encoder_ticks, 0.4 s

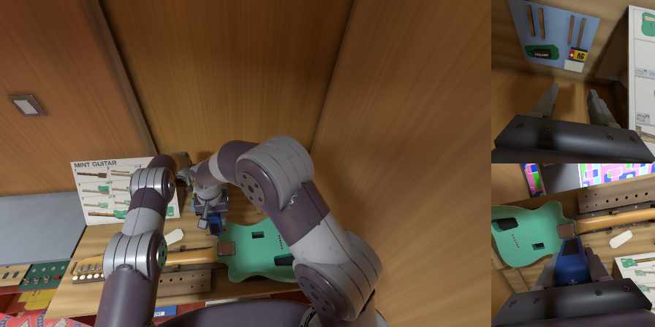R joints -36 27 14 95 0 44 36, 398 54 269, 0 -1 -100, -1 100 -1, 46. L joints -2 75 -3 56 2 28 -1, 708 169 146, 42 -2 -91, 3 100 -1, 56. Torso joints 803. Base. Camera 26 -8 883, 71 -7 -70, -10 -99 0
1638,2354,2207,3133,2043,2546,2455,46,2030,2898,2009,2684,2066,2362,2032,56,803,0,0,2048

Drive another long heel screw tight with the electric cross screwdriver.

1645,2367,2209,3122,2040,2536,2459,36,2030,2898,2009,2685,2066,2361,2032,56,803,0,0,2048
